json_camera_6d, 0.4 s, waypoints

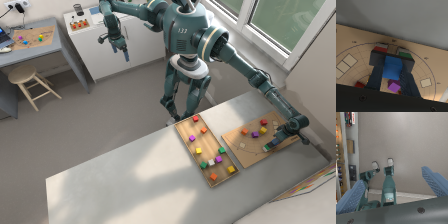R -285 -348 1072, 3 55 83, -71 -57 41, 110. L 621 163 998, 3 55 83, -90 38 -21, 29. Base. Camera 1050, -3 -55 -83
{"right": {"position": [-0.285, -0.348, 1.072], "rotation": [-0.699, 0.609, -0.375, -0.715, -0.570, 0.405], "gripper": 0.110}, "left": {"position": [0.621, 0.163, 0.998], "rotation": [0.431, 0.745, -0.510, -0.902, 0.377, -0.212], "gripper": 0.029}, "base": [0.000, 0.000, 0.000]}

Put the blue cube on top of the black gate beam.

{"right": {"position": [-0.285, -0.348, 1.072], "rotation": [-0.699, 0.609, -0.375, -0.715, -0.570, 0.405], "gripper": 0.110}, "left": {"position": [0.621, 0.164, 0.999], "rotation": [0.427, 0.747, -0.509, -0.903, 0.374, -0.209], "gripper": 0.042}, "base": [0.000, 0.000, 0.000]}
